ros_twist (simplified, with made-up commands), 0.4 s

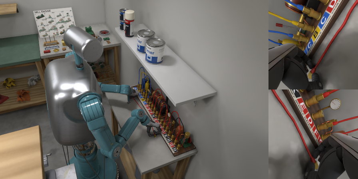R 455 -203 -1, -2 -42 -91, 100 -8 1, 5, tips 17 32 106, 18 61 108, 6 44 74. L 455 211 -1, -6 42 -91, -99 -16 -1, 5, tips 18 -32 106, 18 -61 108, 6 -43 74. Base. Camera -28 -914 1131, 31 70 -65, 92 -38 3

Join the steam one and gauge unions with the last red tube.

right_twist: {linear: {x: 0.000, y: 0.000, z: 0.001}, angular: {x: 0.00, y: 0.00, z: 0.00}}
right_gripper: {position: 0.000}
right_thumb: {thumb_x: -0.001, thumb_y: 0.005, thumb_z: 0.000}
right_index: {index_x: 0.003, index_y: -0.010, index_z: -0.001}
right_middle: {middle_x: 0.000, middle_y: 0.000, middle_z: 0.000}
left_twist: {linear: {x: -0.001, y: 0.000, z: 0.001}, angular: {x: 0.00, y: 0.00, z: 0.00}}
left_gripper: {position: 0.000}
left_thumb: {thumb_x: 0.000, thumb_y: -0.005, thumb_z: 0.000}
left_index: {index_x: 0.003, index_y: 0.012, index_z: 0.000}
left_middle: {middle_x: 0.000, middle_y: 0.000, middle_z: 0.000}
cmd_vel: {linear: {x: 0.000, y: 0.000}, angular: {z: 0.000}}
